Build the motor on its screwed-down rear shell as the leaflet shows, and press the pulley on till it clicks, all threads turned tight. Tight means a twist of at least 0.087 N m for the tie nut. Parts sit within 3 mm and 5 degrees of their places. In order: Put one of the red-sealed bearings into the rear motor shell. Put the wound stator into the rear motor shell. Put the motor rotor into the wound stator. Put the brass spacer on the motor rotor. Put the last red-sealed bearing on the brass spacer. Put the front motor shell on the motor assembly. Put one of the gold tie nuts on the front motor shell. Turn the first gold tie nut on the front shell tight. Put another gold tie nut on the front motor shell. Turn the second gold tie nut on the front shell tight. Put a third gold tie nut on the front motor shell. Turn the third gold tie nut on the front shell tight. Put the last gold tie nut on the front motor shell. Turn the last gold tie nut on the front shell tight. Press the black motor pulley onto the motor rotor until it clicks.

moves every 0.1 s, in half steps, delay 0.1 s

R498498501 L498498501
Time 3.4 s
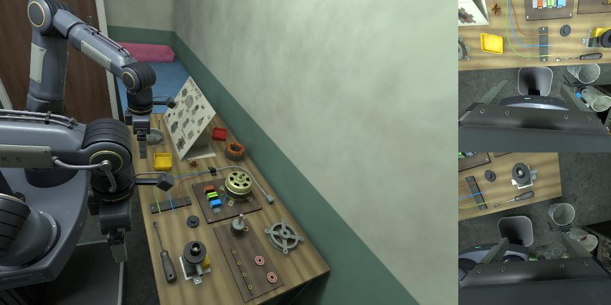C538 R463623323500600500529500404110e389553299 L450629405500600500528500404110e381552440

R498492501 L497494499
R497480499e500482500 L496480500e498482501
R496464500e498464501 L496462500e498464501
R496452500e498456501 L498452501e500456500
R498454501e500460500 L498454501e500458500
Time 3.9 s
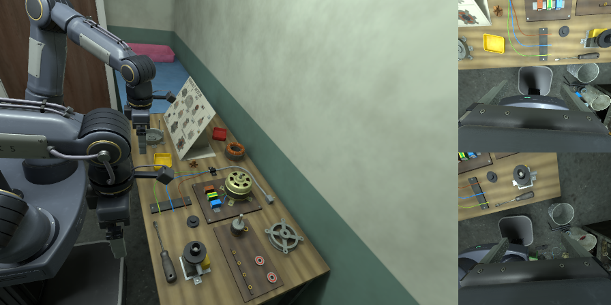C538 R463617323500600500529500404110e389549299 L449623405500600500528500404110e381548440

R498462501e502460499 L498462501e500460500
R498478501e502468499 L497478499e502468499
hold
hold
hold
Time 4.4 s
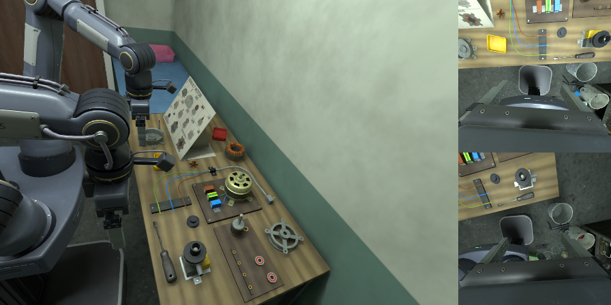C538 R463611323500600500529500404110e389540299 L450617405500600500528500404110e381540440

hold
hold
B500500502
B501500508
B503501516
B504501524
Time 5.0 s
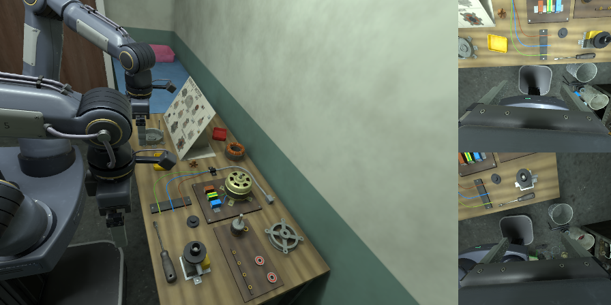C538 R464611325500600501530500405110e390541299 L449616407500600500529500404110e381540440

B505502532
B506502540
B507503548
B508503553
R496498500 B510503561
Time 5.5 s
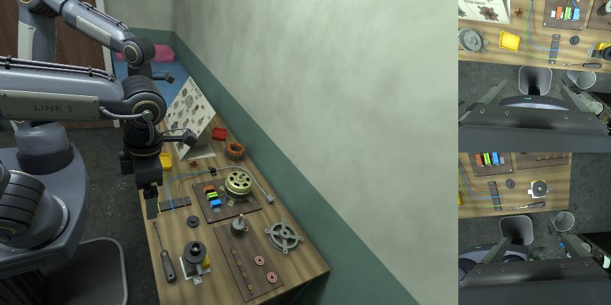C538 R472611342500600501544501410110e402541305 L446616421500600500543500410110e374540444

B510503565
B511504570
B512505575
B512505576
B512504578
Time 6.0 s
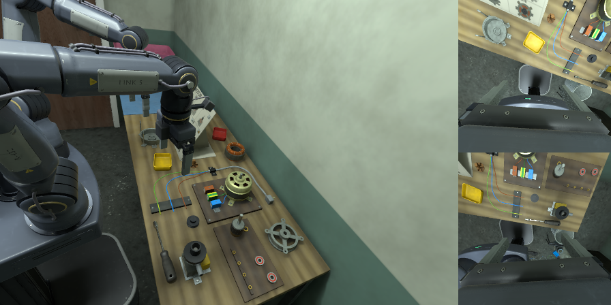C538 R480611377500600500566500425110e422541322 L434616446500600500565500424110e360540448

B512504581
L497498499 B512505581
B512505582
B512505579
B512505577
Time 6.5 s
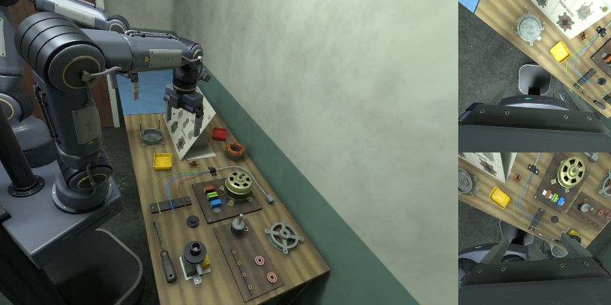C538 R478611417500600500586500449110e439541347 L413616469500600499585500448110e341540448

B512504577
B511504571
B510504567
B509503560
B509503555
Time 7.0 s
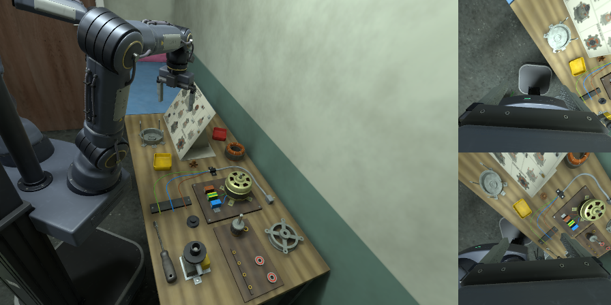C538 R466611451500600500596500474110e448541373 L389616483500600499596500473110e325540444

B508503550
B506502541
B505501534
B504501525
B503501517
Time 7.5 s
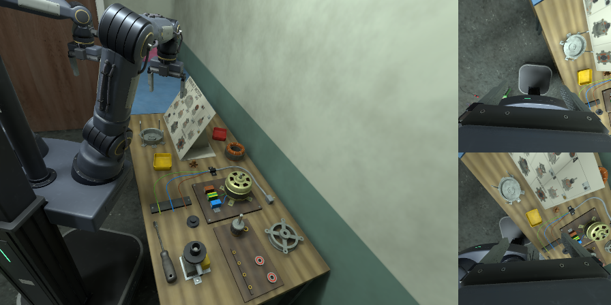C538 R455611469500600500599500490110e449541391 L374616489500600500599500489110e316540439

B501501510
hold
hold
hold
hold
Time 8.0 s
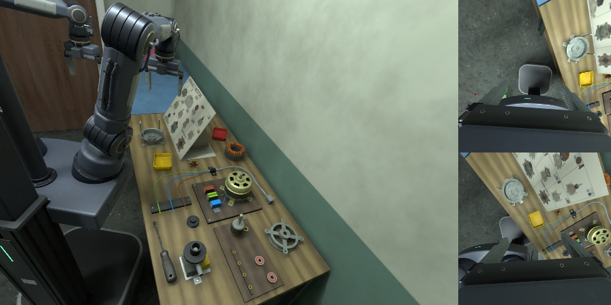C538 R452611472500600500600500492110e449541394 L371616489500600500600500492110e314540438

hold
hold
R513498482500500500460
R531498462500502500460
R549498440500504500460
R562498426500506500500
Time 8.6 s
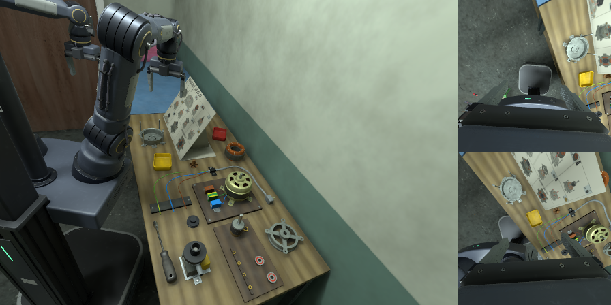C538 R456611468500600500600500492110e447541391 L371616489500600500600500492110e315540438

R569500418500510500500
R570500420499512498460
R570498420499514498463
R571498417499518498500
R571498417500520500500
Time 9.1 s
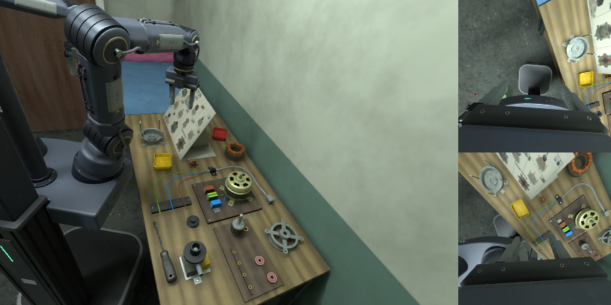C538 R475611447499600501598501482053e438542379 L371616489500600500600500492110e315540438

R570498420498518501500
R572500419497518499500
R572500419499520498500
R570502420499520498500
R572504419499520498500
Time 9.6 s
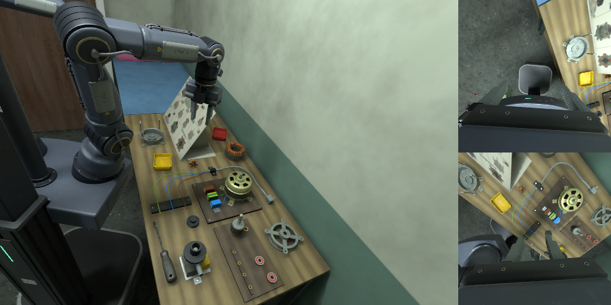C538 R494611426499600501594501465045e434541378 L371616489500600500600500492110e315540438

R570506420499518498500
R570510420499518498500
R569514423499518498500
R569516423500520500500
R569520423500520500500
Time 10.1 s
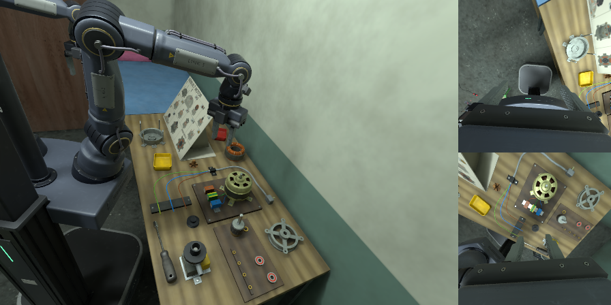C538 R514614404499600501586501449045e440540387 L371616489500600500600500492110e315540438

R568524425499518498500
R568530425499518498500
R566536426499520498500
R564542430499520498500
R561548429500518500500
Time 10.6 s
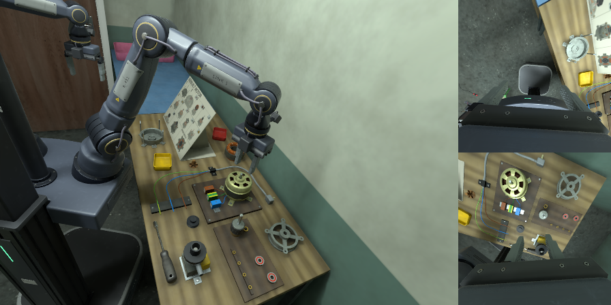C538 R533621383499600500575501434045e463546413 L371616489500600500600500492110e314540438

R559556430500518500500
R555564435501520497500
R550570442501520497500
R546576447500520500500
R542584452500520500500
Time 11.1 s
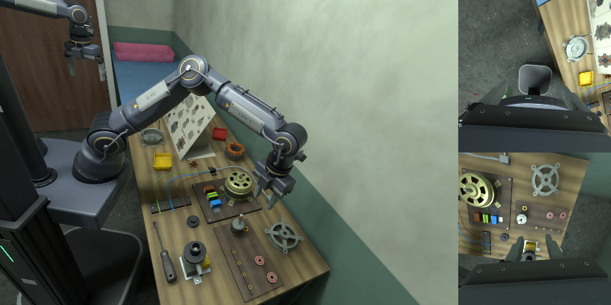C538 R550637365500600500562500421045e489567412 L371616489500600500600500492110e314540438

R537588459501518497500
R532594466501518497500
R526598472500518500500
R518602479500514500500
R514602483499510498500
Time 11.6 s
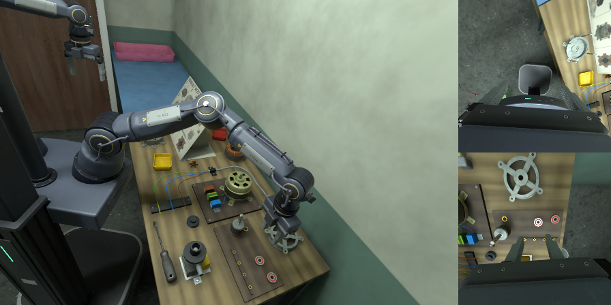C538 R560662354499600500547501412045e501588402 L371616489500600500600500492110e314540438

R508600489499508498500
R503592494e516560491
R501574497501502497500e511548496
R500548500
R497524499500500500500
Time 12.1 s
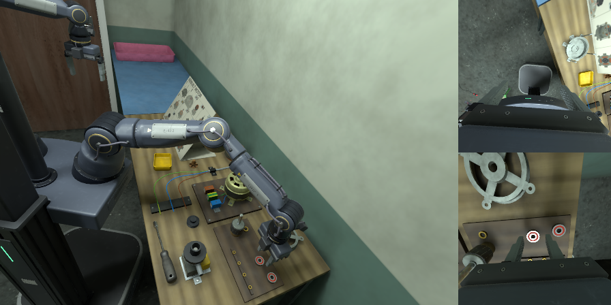C538 R563688351500600500542500409045e506603398 L371616489500600500600500492110e314540438

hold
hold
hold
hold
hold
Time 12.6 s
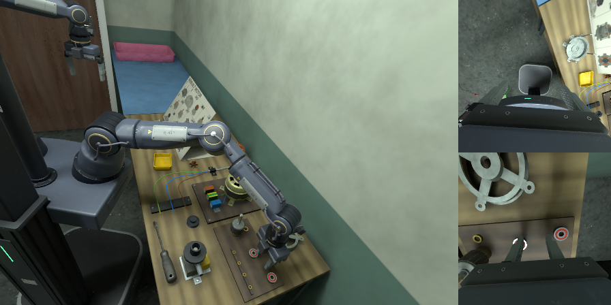C538 R562691351500600500542500409045e506605398 L371616489500600500600500492110e314540438

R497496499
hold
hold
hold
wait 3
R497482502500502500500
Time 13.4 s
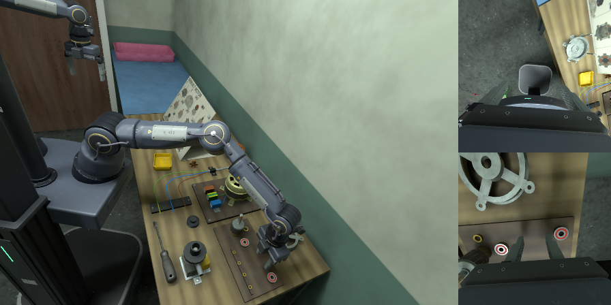C538 R562691351500600500542500409045e506605398 L371616489500600500600500492110e314540438

R494464506500508500500
R482462517500526500500
R470472528500546500500
R464482538500556500500
R458494544500562500500e489470559
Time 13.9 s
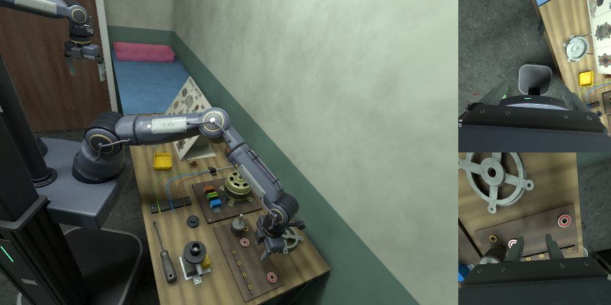C538 R558684356500600500518500402045e505598404 L371616489500600500600500492110e314540438

R458506544498564501500
R461516540498562501500
R469528531500554500500
R478540522500542500500
R487540510501524502500
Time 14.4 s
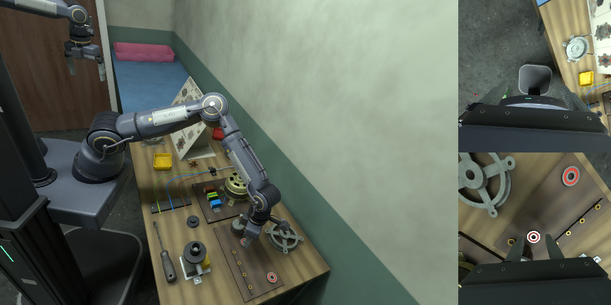C538 R548689366500600500463500407045e502592417 L371616489500600500600500492110e314540438

R495530503
R497516499
hold
R499498498
R499498498
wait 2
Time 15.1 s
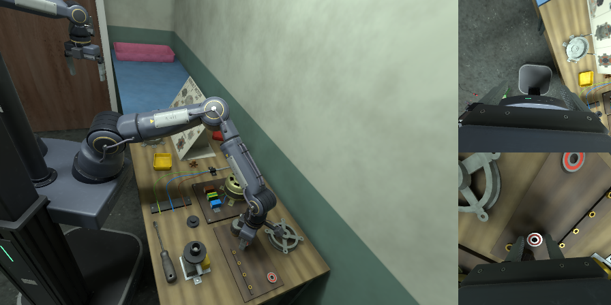C538 R548695367499600500457500410045e503596418 L371616489500600500600500492110e314540438

R499498498499500498460
R499498498499500498460
R498498501500500500460
hold
hold
R499498498502500499469
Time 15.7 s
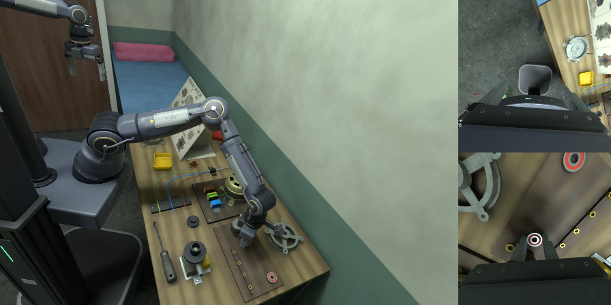C538 R548695367500600500457500410031e503596418 L371616489500600500600500492110e314540438

hold
R499498498500500500500
hold
hold
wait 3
R497476499
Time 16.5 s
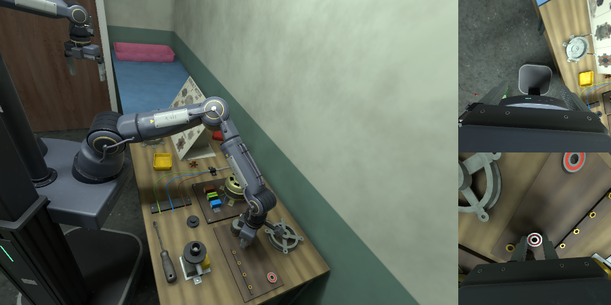C538 R548695367500600500457500410030e503596418 L371616489500600500600500492110e314540438

R497450499
R496420497e484460509
R496400497
R490404508
R480414518
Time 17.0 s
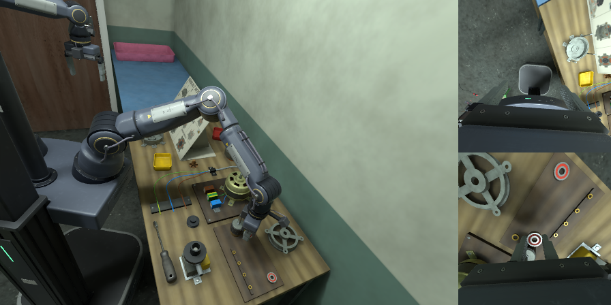C538 R547679367500600500457500410030e500587419 L371616489500600500600500492110e314540438

R464432538500496500500
R450442558500492500500
R435456573500490500500e435430548
R429470578500488500500
R428480581501486502500
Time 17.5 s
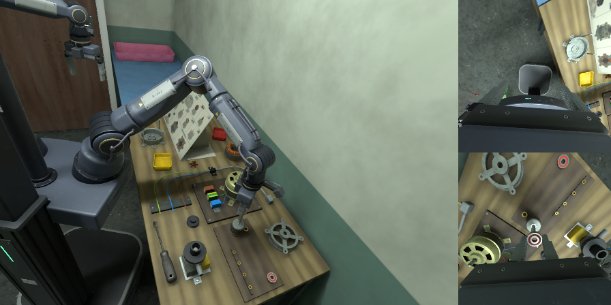C538 R537661379501600500461500408030e486568428 L371616489500600500600500492110e314540438

R429488578501484502500
R429492578498484501500
R427494582500484500500e421454514
R428496584500484500500
R429498583500484500500
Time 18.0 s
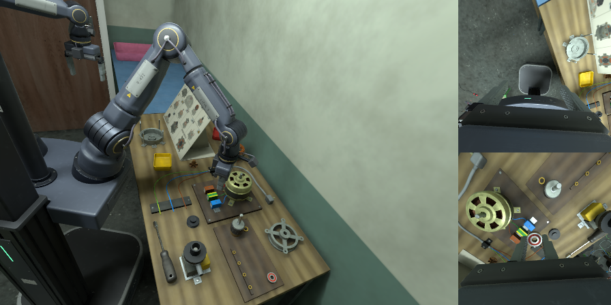C538 R517658402500600500475500403030e464552434 L371616489500600500600500492110e315540438

R429500583500484500500
R428500581501482502500
R428498581501482502500e426492532
R426498585502484499500e420496538
R428498584502484499500e422498532
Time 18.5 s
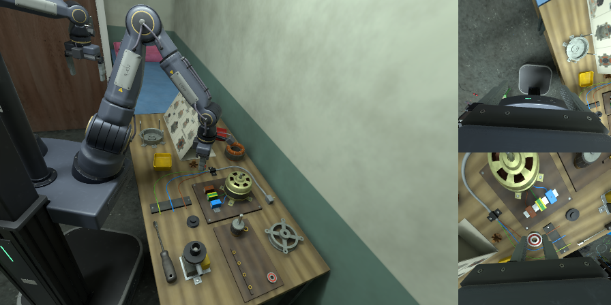C538 R498659425500600500491500400030e443546439 L371616489500600500600500492110e315540438

R428498581501482502500e422502525
R428500581501482502500e421506519
R427500582500484500500e424506515
R428498581500484500500e426508511
R428500581501484502500e430512509
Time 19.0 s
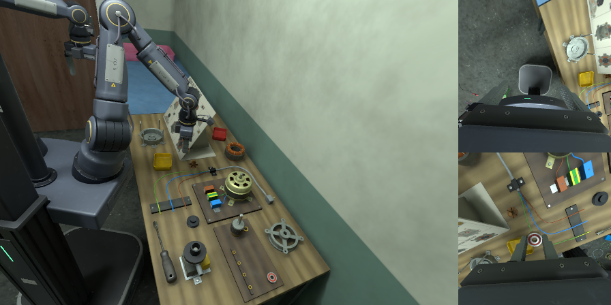C538 R478659448500600499506499400030e421546446 L371616489500600500600500492110e315540438

R428500581503484501500e432514506
R430500580503484501500
R428502581501484502500
R430504580501484502500
R428506581500482500500
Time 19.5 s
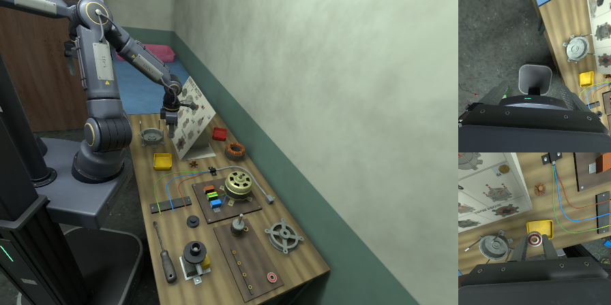C538 R459659470500600500521500402030e403551448 L371616489500600500600500492110e315540438

R429510583500482500500
R432518579501484502500e461532520
R434524578503486501500e464536525
R435534576503488501500e469540531
R441544570501490502500
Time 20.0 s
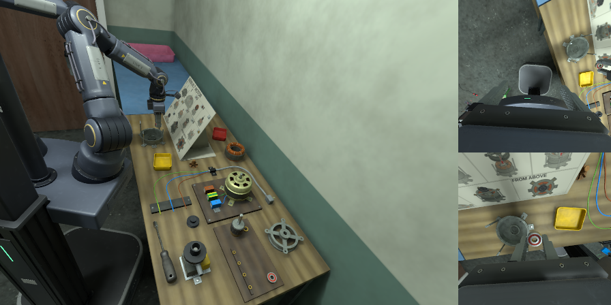C538 R440663493500600500536500407030e390559453 L371616489500600500600500492110e314540438

R453560556501494502500
R467572539502496499500e501542543
R484572520e517530539
R495568507
R501558502501500502500
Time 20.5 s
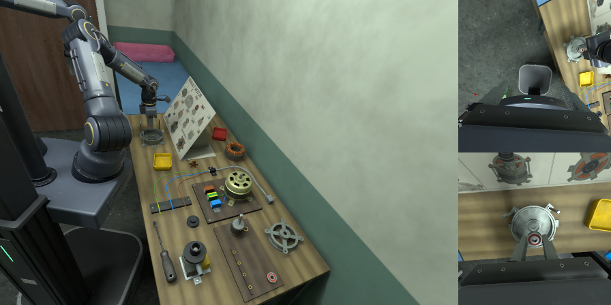C538 R428680506501600500542499409030e388570463 L371616489500600500600500492110e314540438

R502546499
R501526497
hold
hold
hold
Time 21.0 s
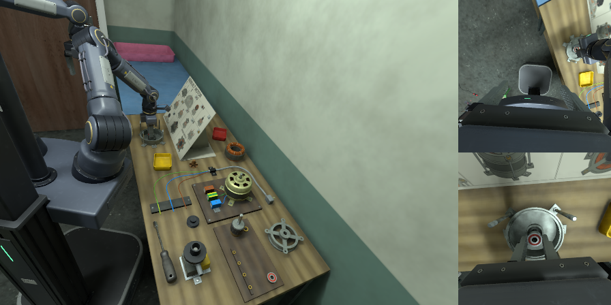C538 R428691507500600500542500409030e390575469 L371616489500600500600500492110e314540438

hold
hold
hold
R503498498
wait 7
Re517490502
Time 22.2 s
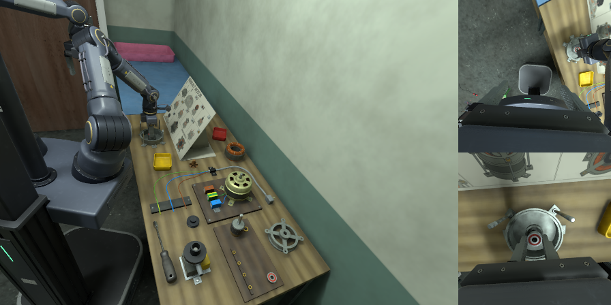C538 R428691507500600500542500409030e391575469 L371616489500600500600500492110e314540438

Re531482501
R502502499
R504508500
R505512502
R503514501
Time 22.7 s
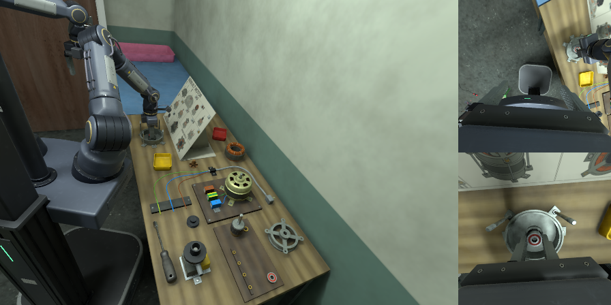C538 R429692507500600500542500409030e395573469 L371616489500600500600500492110e314540438

R502512499
hold
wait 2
R499502498500500500510
R499502498500500500508
hold
